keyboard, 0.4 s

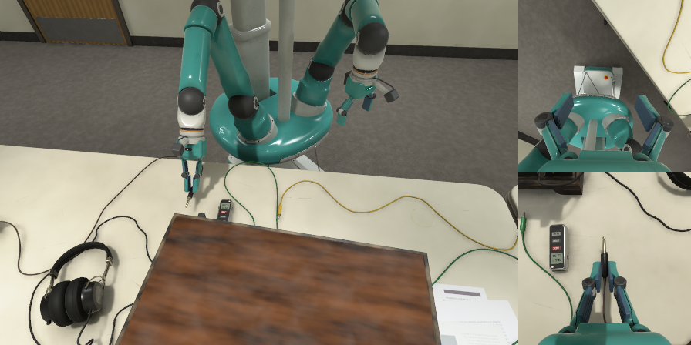R -213 680 550, -8 82 -57, -99 -1 14, 11. L 255 591 727, 0 100 0, -80 0 -60, 96. Camera 736, -3 75 66, 100 4 0

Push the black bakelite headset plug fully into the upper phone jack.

R> r2 x10
